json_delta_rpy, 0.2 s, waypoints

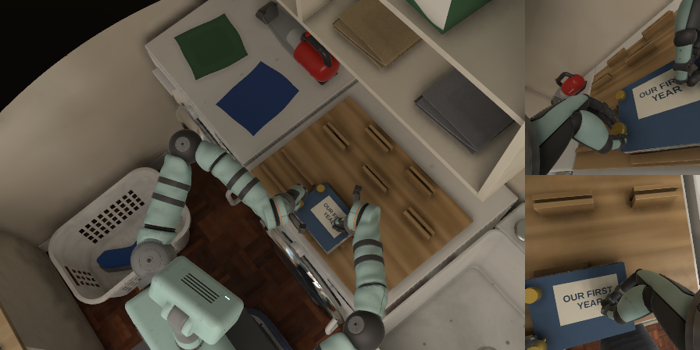R 554 64 921, -42 67 -61, 33 -52 -79, 0, tips 12 32 104, 18 39 104, 4 40 104. L 511 180 926, -1 0 -100, -89 -46 1, 18, tips 14 -24 104, 20 -55 105, 6 -55 105. Base. Camera 277 -300 2485, 12 37 -92, 79 -60 -13

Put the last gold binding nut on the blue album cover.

{"right": {"position": {"x": -0.2, "y": -0.6, "z": -1.3}, "thumb": {"thumb_x": 1.1, "thumb_y": 3.2, "thumb_z": -0.7}, "index": {"index_x": 0.0, "index_y": 2.0, "index_z": 0.0}, "middle": {"middle_x": -0.8, "middle_y": 0.9, "middle_z": 0.1}}, "left": {"position": {"x": 0.0, "y": -0.6, "z": -0.7}, "rotation": {"roll": 0.6, "pitch": -0.2, "yaw": 14.5}, "grip": 0.04, "thumb": {"thumb_x": 0.9, "thumb_y": -10.4, "thumb_z": -2.6}, "index": {"index_x": -1.0, "index_y": 6.1, "index_z": -2.2}, "middle": {"middle_x": -0.2, "middle_y": 4.9, "middle_z": -1.8}}}
